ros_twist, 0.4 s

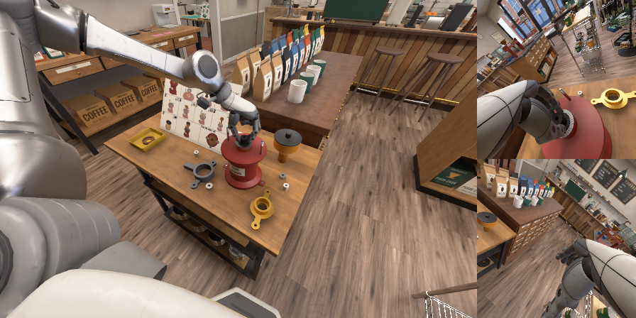R 406 -388 444, 0 0 -100, 100 0 0, 104, tips 9 -10 133, 25 112 135, 7 113 135, -11 113 131. L 542 205 191, 0 0 -100, -47 88 0, 18, tips 16 -33 134, 26 -67 135, 7 -67 136, -11 -43 70. Base. Head 25 45. Camera 128 33 546, 64 30 -71, 42 -91 0

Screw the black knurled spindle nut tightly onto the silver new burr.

right_twist: {linear: {x: 0.000, y: 0.000, z: 0.000}, angular: {x: 0.00, y: 0.00, z: 0.00}}
right_gripper: {position: 0.104}
right_thumb: {thumb_x: 0.000, thumb_y: 0.000, thumb_z: 0.000}
right_index: {index_x: 0.000, index_y: 0.000, index_z: 0.000}
right_middle: {middle_x: 0.000, middle_y: 0.000, middle_z: 0.000}
right_ring: {ring_x: 0.000, ring_y: 0.000, ring_z: 0.000}
left_twist: {linear: {x: 0.000, y: 0.000, z: 0.000}, angular: {x: 0.02, y: 0.01, z: -0.58}}
left_gripper: {position: 0.002}
left_thumb: {thumb_x: 0.001, thumb_y: -0.011, thumb_z: -0.006}
left_index: {index_x: -0.001, index_y: 0.010, index_z: -0.003}
left_middle: {middle_x: -0.002, middle_y: 0.010, middle_z: -0.005}
left_ring: {ring_x: 0.000, ring_y: 0.000, ring_z: -0.007}
cmd_vel: {linear: {x: 0.000, y: 0.000}, angular: {z: 0.000}}
head: {pan: 0.00, tilt: 0.00}
